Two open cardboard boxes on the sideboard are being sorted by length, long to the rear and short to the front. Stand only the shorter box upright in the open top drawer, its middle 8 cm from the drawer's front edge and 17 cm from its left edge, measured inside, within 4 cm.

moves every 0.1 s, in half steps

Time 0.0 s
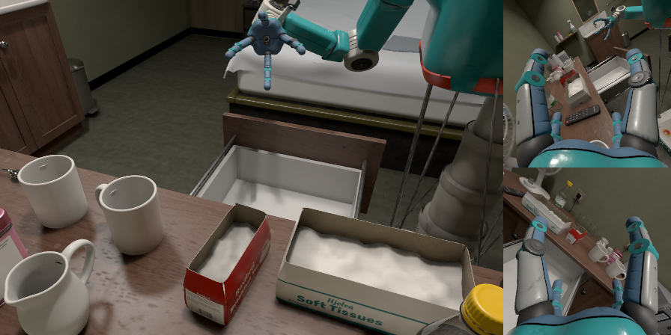C536 R503558429493506400401510507126t500427623i572500623m500572623r428500623e573580500 L629553320413507550546472584126t500573623i573500623m500427623r427500623e712576349

R500498500 L500498500
R496500488
R492502470502502498500
R486506446506506492500
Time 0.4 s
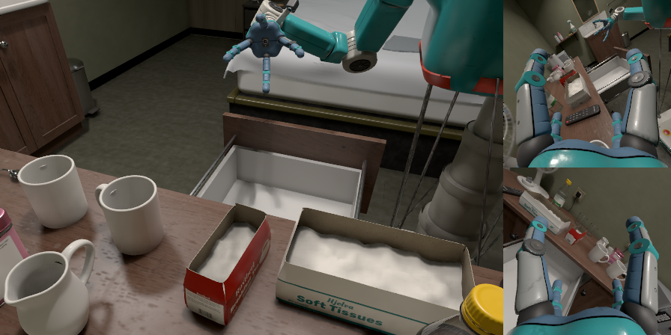C536 R502559424492508401401512509126t500427623i572500623m500572623r428500623e572580500 L629554320413507550546472584126t500573623i573500623m500427623r427500623e712576349

R483508424510512486500
R483506414516516482500
R485506414520518478500
R485504416520520476500e434500481
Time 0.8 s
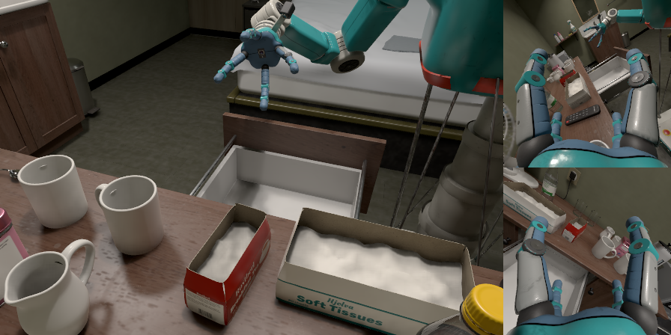C536 R498561406483522404405524522126t500427623i572500623m500572623r428500623e562580498 L629553320413507550546472584126t500573623i573500623m500427623r427500623e712576349

R487504416520522474500e428508461
R489504414520522474500
R489504414520522474500
R489504414520522474500
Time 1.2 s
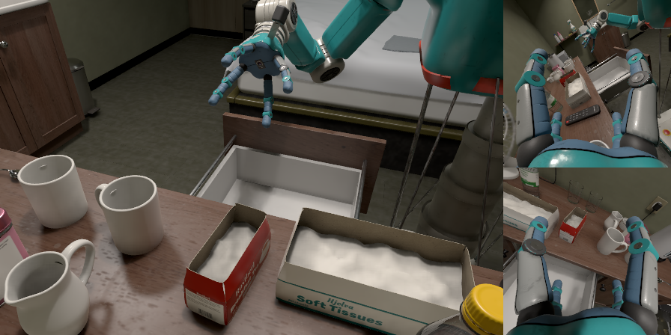C536 R496563387475540412416536540126t500427623i572500623m500572623r428500623e545582486 L629554320413507550546472584126t500573623i573500623m500427623r427500623e712576349

R491504416520522474500
R493502416520522476500
R495502414520520476500
R497504412520520474500
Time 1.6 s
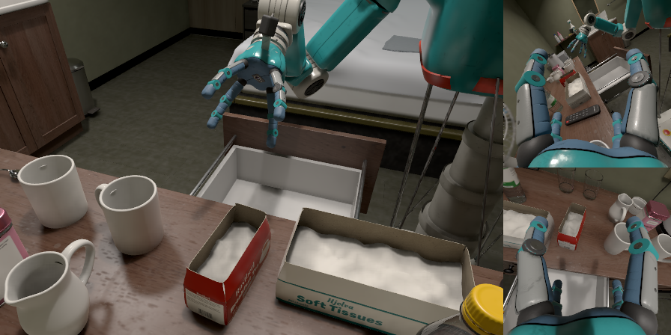C536 R494565371471555422429542556126t500427623i572500623m500572623r428500623e530583463 L629554320413507550546472584126t500573623i573500623m500427623r427500623e712576349

R499504412520520474500
R499504414520520476500
R501508414520520476500
R501512412518518476500
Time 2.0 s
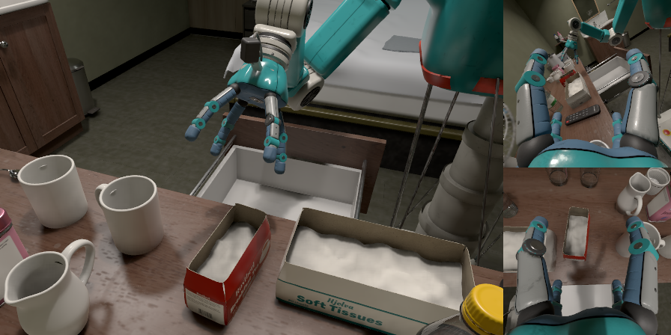C536 R493567350472573438450544574126t500427623i572500623m500572623r428500623e522578437 L629554320413507550546472584126t500573623i573500623m500427623r427500623e712576349

R501514410516516480500
R503514422510512486500
R502512444504506494500e502482454
R500508468
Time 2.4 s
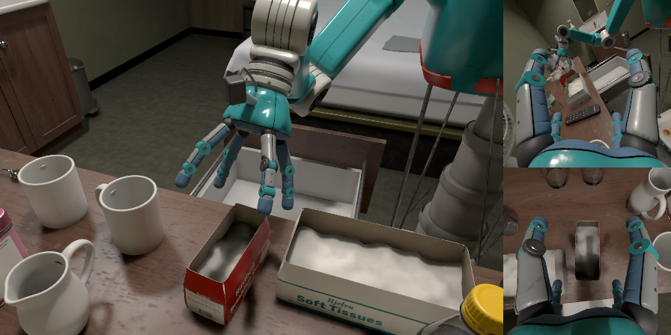C536 R493571335475580445459542581126t500427623i572500623m500572623r428500623e522573420 L629554320413507550546472584126t500573623i573500623m500427623r427500623e712576349

R498502490500500500500
hold
hold
hold
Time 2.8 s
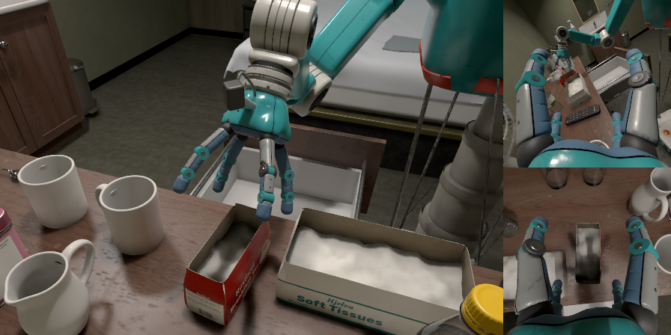C536 R493572334475580445459543581126t500427623i572500623m500572623r428500623e522572419 L629554320413507550546472584126t500573623i573500623m500427623r427500623e712576349

hold
R500494502
hold
R500494504
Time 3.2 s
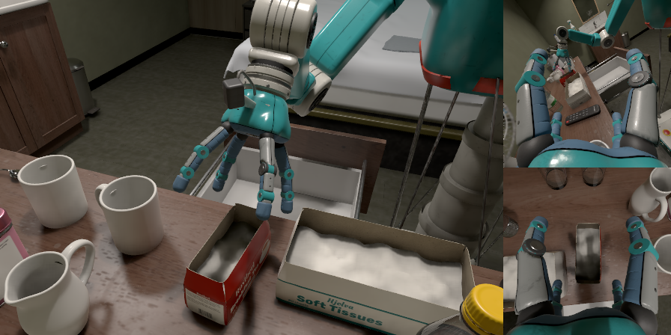C536 R493571334475580445459543581126t500427623i572500623m500572623r428500623e522572419 L629554320413507550546472584126t500573623i573500623m500427623r427500623e712576349

hold
hold
R500500500t500501500i499500500m500499500r501500500
R500514500t500502501i497500501m500497501r503500501
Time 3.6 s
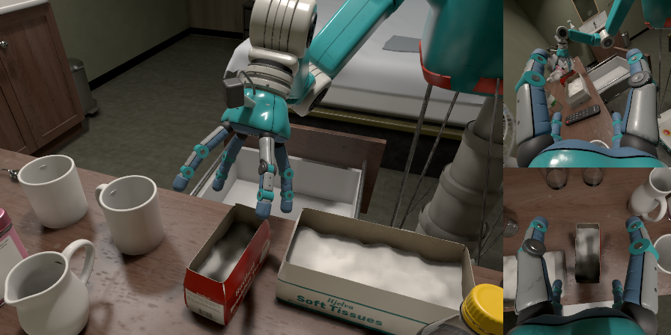C536 R493571334475580445459543581126t500428623i572500623m500572623r428500623e522572419 L629554320413507550546472584126t500573623i573500623m500427623r427500623e712576349

R498534498t500506502i491500503m500491503r509500503
R496558498t500505500i496500500m500496500r504500500
R496574498t500503499
R498574500500502500500t500501498i500500498m500500498r500500498
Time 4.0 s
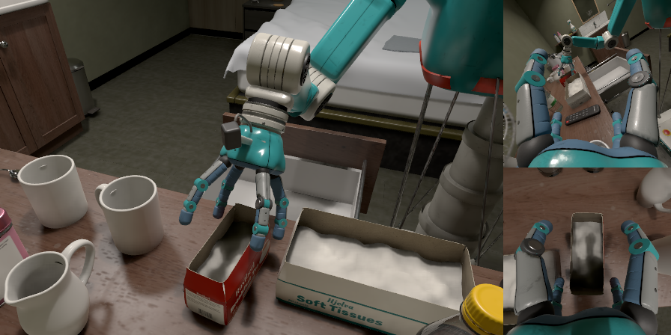C536 R492585333475580445460543581120t500433624i566500624m500566624r434500624e526576422 L629554320413507550546472584126t500573623i573500623m500427623r427500623e712576349

R500562500t500502499i498500499m500498499r502500499
R502548500t500503500i497500499m500497499r503500499
R500534502t500502501i497500501m500497501r503500501
R500516502t500506502i491500502m500491502r509500502
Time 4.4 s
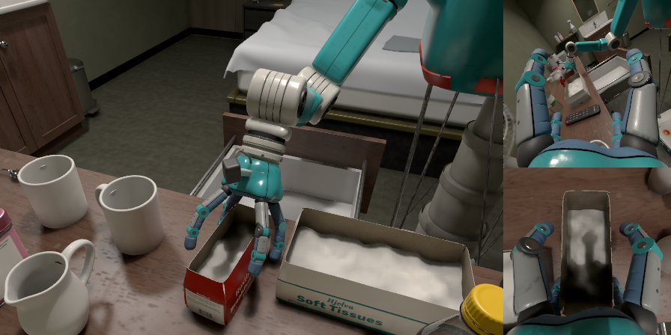C536 R492595333475580446460543581115t500435623i564500623m500564623r436500623e529580425 L629554320413507550546472584126t500573623i573500623m500427623r427500623e712576349

Rt500501500i498500500m500498500r502500500
Rt500504501i493500501m500493501r507500501
Rt500499499i503500499m500503499r497500499
Rt500502500i498500500m500498500r502500500
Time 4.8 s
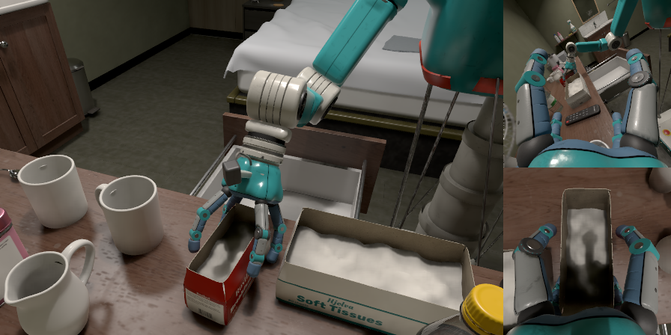C536 R492595333475580446460543581106t500439624i559500624m500559624r442500624e529580425 L629554320413507550546472584126t500573623i573500623m500427623r427500623e712576349

Rt500498499i504500499m500504499r496500499
Rt500507499i495500499m500495499r505500499
Rt500512499i491500499m500491499r509500499
Ri490500499m500490499
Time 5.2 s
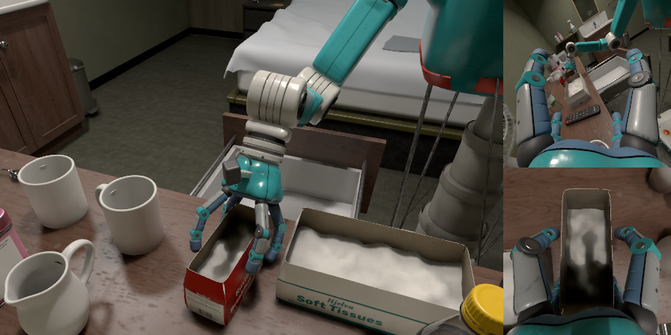C536 R492595333475580446460543581094t500447623i554500623m500555623r445500623e529580425 L629554320413507550546472584126t500573623i573500623m500427623r427500623e712576349

Rt500509500i489500500m500496500r511500500
Rt500505500i490500500m500503500r498500500
Rt500496500i496500500m500494500r505500500
Rt500499501i491500500m500486500r511500500
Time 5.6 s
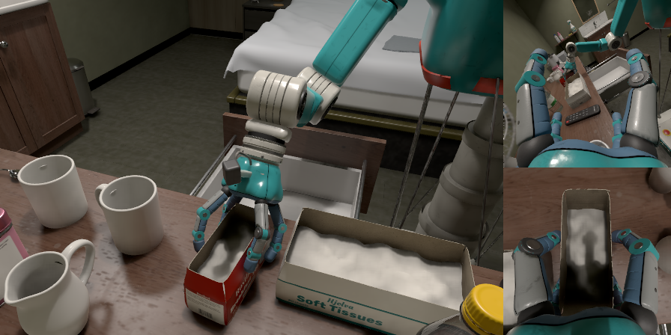C536 R492595333475580445460543581092t500450623i550500623m500555623r446500623e529580425 L629554320413507550546472584126t500573623i573500623m500427623r427500623e712576349

Rt500503500i487500499m500481499r518500499
R500488502t500506501m500485500r516500500e492496504
R502472502t500506500i491500500
R502452508m499487500
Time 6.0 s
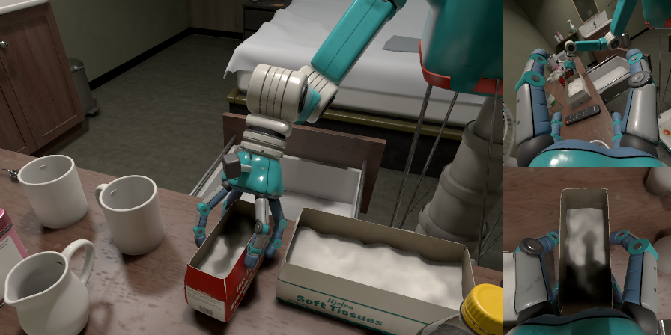C536 R492592333475580446460543581089t500449624i548500623m500552623r448500623e528579425 L629554320414507550546472584126t500573623i573500623m500427623r427500623e712576349

R504436520m499487500
R506436528m499486500
R506452530m499486500
R504472522i491499499m499486499
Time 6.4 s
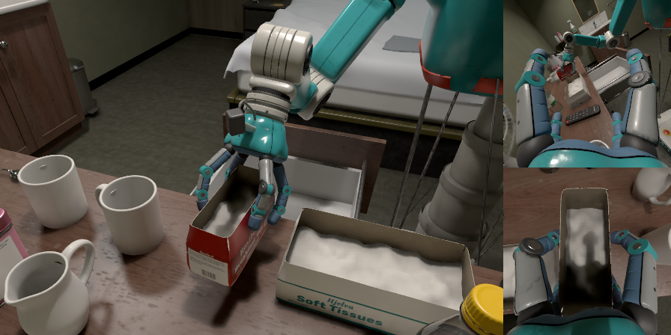C536 R493581339475580445460543581089t500449624i548500623m500552623r448500623e526578426 L629554320414507550546472584126t500573623i573500623m500427623r427500623e712576349

R502486512i491499499m498486499
Ri491499499m498486499r515499499
Ri491499500m498487500r515499500
Ri491499500m498487500r515499500
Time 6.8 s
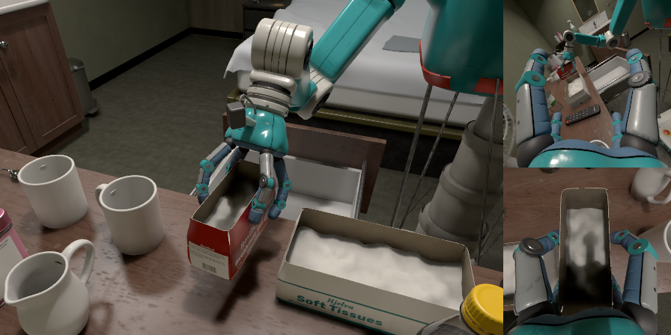C536 R493580339475580446460543581089t500449624i548500623m500552623r448500623e525578426 L629554320413507550546472584126t500573623i573500623m500427623r427500623e712576349

R504498512i491499500m498487500r515499500
R508498532i491499499m497486499r515499499e498508530
R514496558498494500500i491499499m497486499r515499499
R517496582498484500500i491498499m497486499r515498499
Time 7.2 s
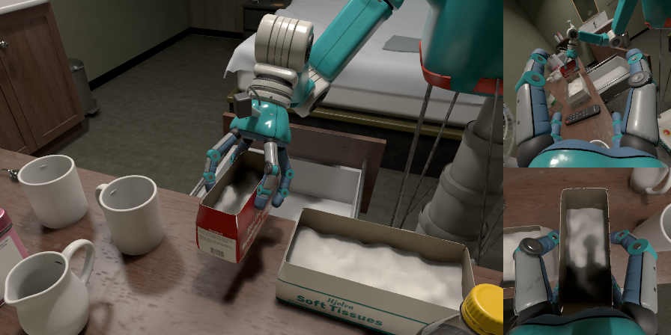C536 R495580346475580445459543580089t500449624i548500623m500552623r448500623e525579432 L629554320414507550546472584126t500573623i573500623m500427623r427500623e712576349

R519498588500472500500i491498500m497487500r515498500
R517498580500466500500i491498500m497487500r515498500
R513500570500462500500i491498500m497487500r515498500
R513504566500462500500i491498500m497487500r516498500
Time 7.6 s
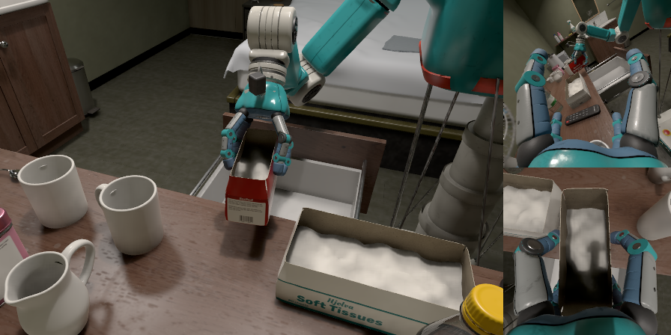C536 R499581365491580440438543566089t500449624i548500624m500552623r448500623e525581450 L629554320414507550546472584126t500573623i573500623m500427623r427500623e712576349

R513506566500462500500i492498499m497487500r516498499
R513508566500460500500i492498499m497487500r516498499
R511510564500460500500i492498499m496487500r515498499
R511512562500462500500i492498500m496487500r515498500
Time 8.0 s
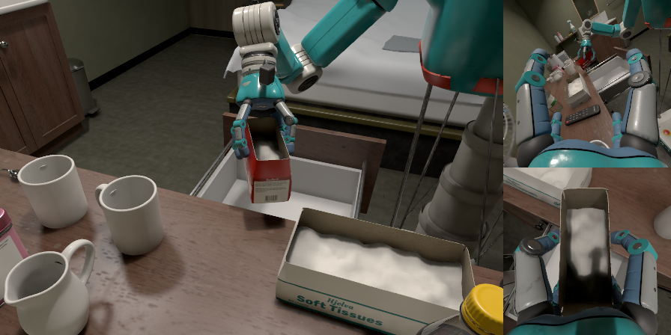C536 R502583377507580440423543548089t500449624i548500623m500552623r448500623e526580464 L629554320414507550546472584126t500573623i573500623m500427623r427500623e712576349

R511516562500462500500t499506500i492498500m496487500r515498500
R511518562500462500500i492498500m496487500r515498500
R512522560500462500500i492498500m496487500r516498500
R514526556502460500500i492498500m496487500r516498500
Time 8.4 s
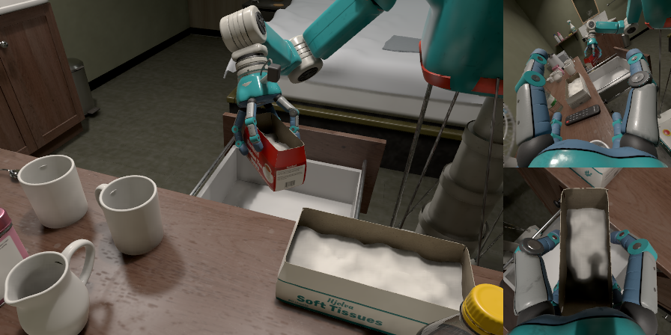C536 R506588391525580445412542521089t500449624i548500624m500552623r448500624e528578475 L629554320414507550546472584126t500573623i573500623m500427623r427500623e712576349

R512530554502460500500i492498500m496487500r516498500
R512534554500462500500i492498499m496487499r515498499
R512536552500462498500i492498499m496487500r515498499
R512540548500460498500i492497499m496487500r515497499e496478532
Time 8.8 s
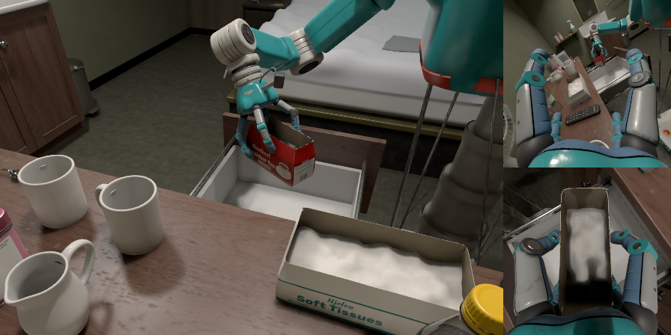C536 R509596403541580455410543495089t500449624i548500623m500552623r448500624e529576482 L629554320414507550546472584126t500573623i573500623m500427623r427500623e712576349

R510542546500460500500t499506500i493497500m496487500r515497500e488472532
R508544544500460500500t499506500i493497500m496487500r515497500e492480522
R510546542500460500500t499506500i493497500m496487500r515497500
R510548540500462500500t499506500i493497500m495487500r516497499
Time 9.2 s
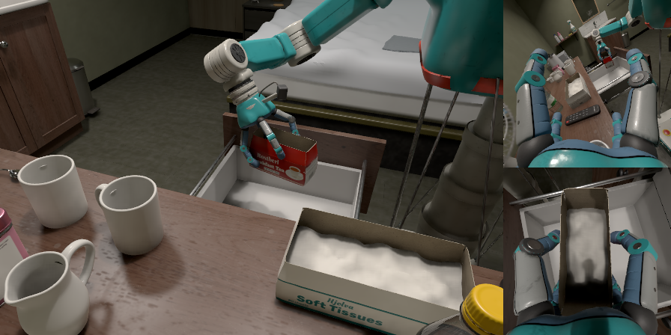C536 R511606411551580467414543471089t500449624i548500623m500552623r448500624e528571486 L629553320413507550546472584126t500573623i573500623m500427623r427500623e712576349

R510550538500462500500t499506500i493497500m495488500r516497499e484478510
R508550536500460500500t499506500i493497500m495488500r516497499e480476506
R508558534500462500500t499506500i493497500m495488500r515497500
R508574530500464500500t499506500i493497500m495487500r515497500
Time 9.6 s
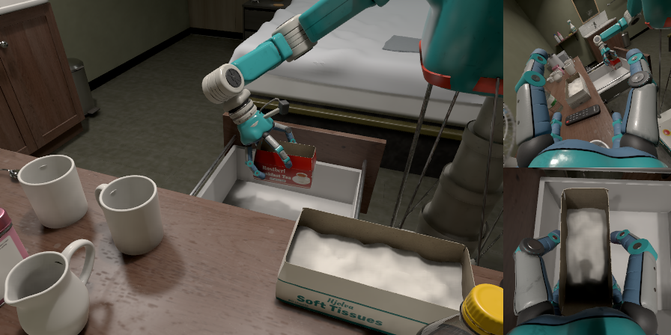C536 R513620420559580485428543446089t500449624i548500623m500552623r448500624e525568487 L629554320413507550546472584126t500573623i573500623m500427623r427500623e712576349

R510588526500472500500t499506500i493497500m495488500r515497500
R508598524500484500500t499506500i493497500m495488500r516497499
R508598518t499506500i493497500m495488500r516497499
R506586512t499506500i493497500m495488500r516497499
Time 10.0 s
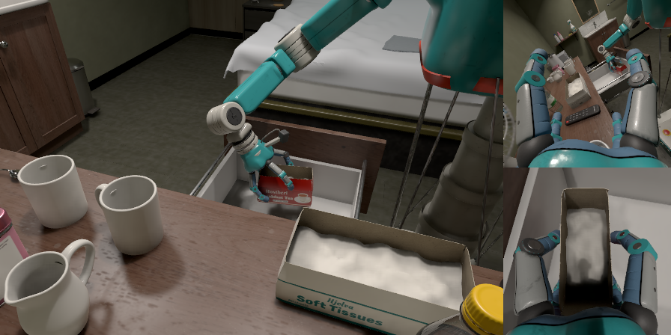C536 R514641425560579491434543439089t500450624i548500624m500552623r448500624e527573482 L629554320413507550546472584126t500573623i573500623m500427623r427500623e712576349

R504566508t499506500i493497500m495488500r515497500
R502544504t499506500i493497500m495488500r515497500
R502528502t499506500i493497500m495488500r515497500
R502522502t499506500i493497500m495488500r516497499
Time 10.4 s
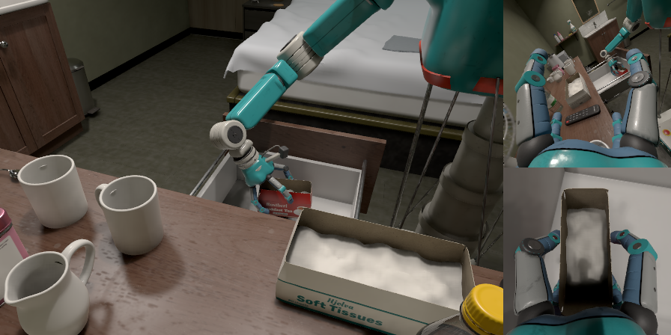C536 R515651426560580491433543439089t500450624i548500624m500552623r448500624e528577478 L629554320413507550546472584126t500573623i573500623m500427623r427500623e712576349

R500516502t499506500i493497500m495488500r516497499
R500508502t499506500i492497500m495488500r514497500
Rt499506500i492497500m495488500r514497500
Ri492497500m495488500r514497500
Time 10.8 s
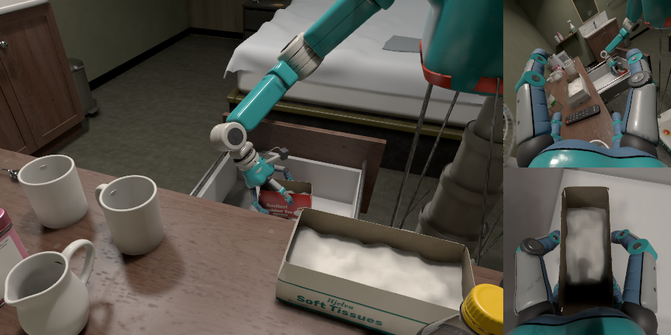C536 R514652426560580491433543439088t500450624i549500624m500552623r449500623e529577477 L629554320413507550546473584126t500573623i573500623m500427623r427500623e712576349

R500506502500500500500i492497500m495489500r514497500
Rt500503500i496498500m497494500r507498500
Rt500499500i499500500m500500501r500500501
Rt500498500i501500500m500502500r498500500
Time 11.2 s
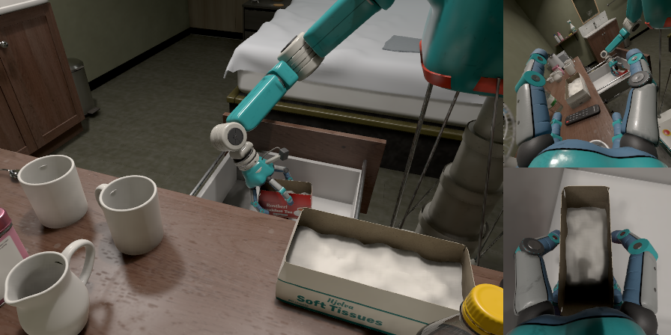C536 R514652426559580491433542439090t500449624i550500624m500553623r447500624e529577477 L629554320413507550546472584126t500573623i573500623m500427623r427500623e712576349

Rt500497500i503500500m500503500r497500500
Rt500496500i504500500m500503500r497500500
Ri504500500m500503500r497500500
Rm500503500
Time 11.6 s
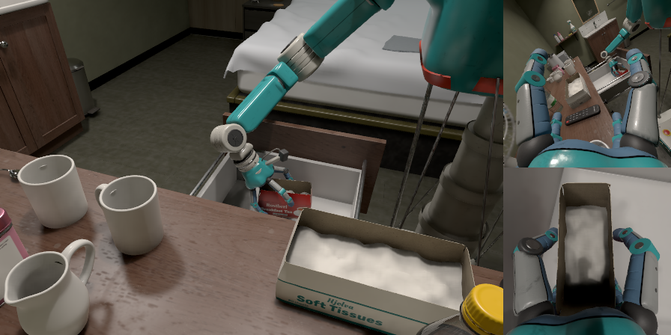C536 R514653426559580491433543439098t500445624i554500624m500556623r444500624e529578477 L629554320413507550546472584126t500573623i573500623m500427623r427500623e712576349

Rm500501500
Rt500499500i502500500
Ri502500500
R498492500t500491500i509500500m500507500r493500500
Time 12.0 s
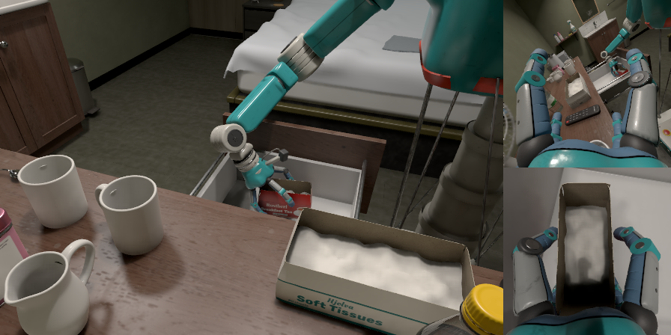C536 R514653426560580491433543439100t500444624i556500624m500557623r443500624e529578477 L629554320413507550546472584126t500573623i573500623m500427623r427500623e712576349

R494480500t500483500i517500500m500515500r484500500
R486462502
R480448504t500491499i510500499
R478430504
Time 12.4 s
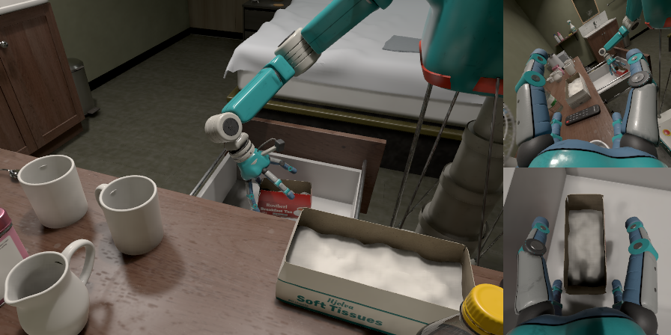C536 R511644426560580491433543439126t500428624i572500623m500572623r427500623e527575479 L629554320413507550546472584126t500573623i573500623m500427623r427500623e712576349

R476414500m500501500
R476402492
R480398488
R486400482e466454516
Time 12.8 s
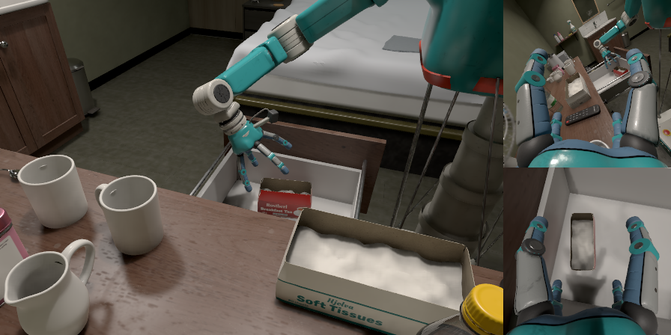C536 R507623424559580491433542439126t500427623i572500623m500573623r427500623e522568484 L629554320414507550546472584126t500573623i573500623m500427623r427500623e712576349

R494408478500500500500e464452510
R496422480e472460504
R498442484e476464502
R498466490e480470502
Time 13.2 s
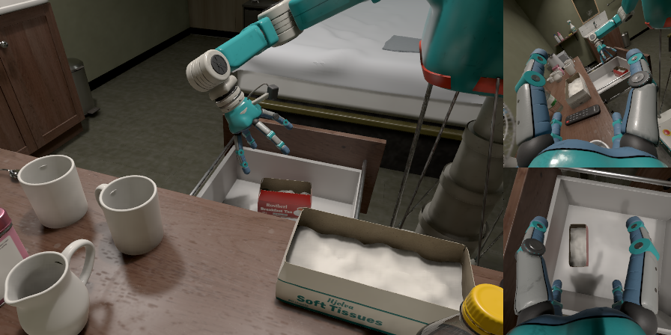C536 R506609420559580491433542439126t500427623i572500623m500573623r427500623e515558485 L629554320413507550546472584126t500573623i573500623m500427623r427500623e712576349

R500486498 L500498502
hold
hold
R500498500
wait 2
R500498498
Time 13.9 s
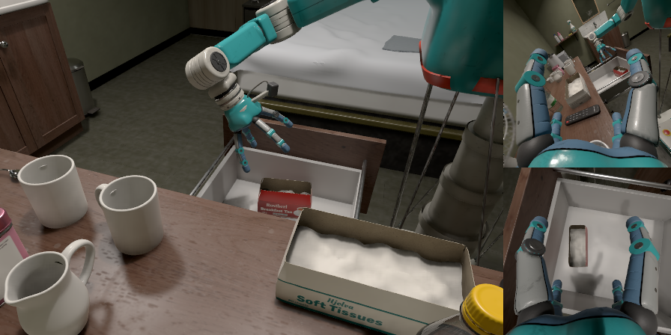C536 R506608420560580491433543439126t500427623i572500623m500573623r427500623e514557485 L629554320413507550546472584126t500573623i573500623m500427623r427500623e712576349

hold
hold
hold
hold
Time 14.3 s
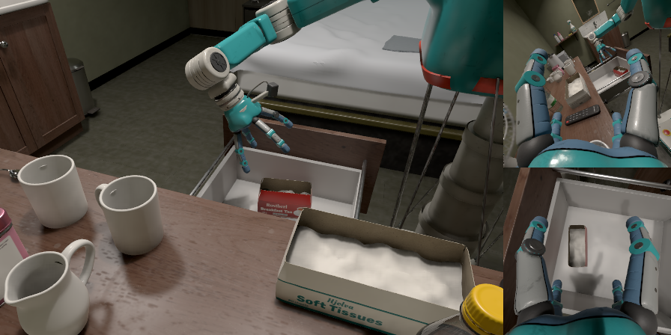C536 R506608419560580491433543439126t500427623i572500623m500573623r427500623e514557485 L629554320413507550546472584126t500573623i573500623m500427623r427500623e712576349

hold
hold
hold
hold
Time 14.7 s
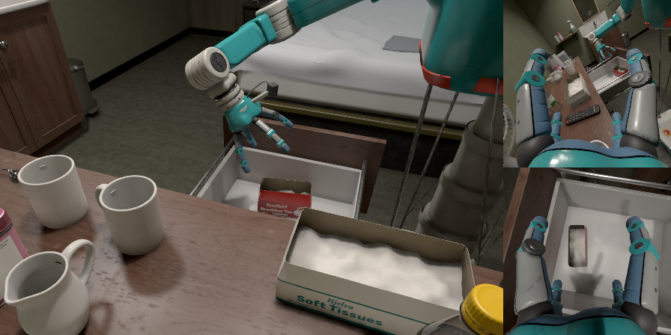C536 R506608419560580491433543439126t500427623i572500623m500573623r427500623e514557485 L629554320413507550546472584126t500573623i573500623m500427623r427500623e712576349

hold
hold
hold
hold
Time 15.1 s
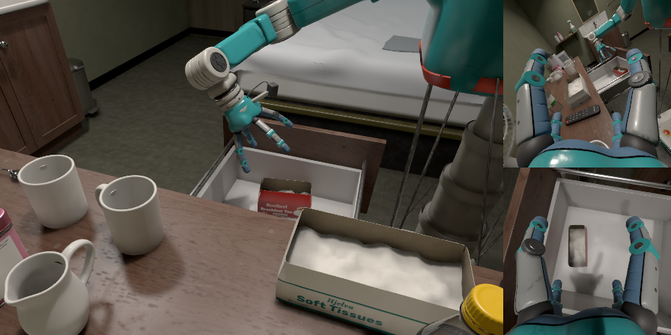C536 R506608419560580491433543439126t500427623i572500623m500573623r427500623e514557485 L629554320413507550546472584126t500573623i573500623m500427623r427500623e712576349

done
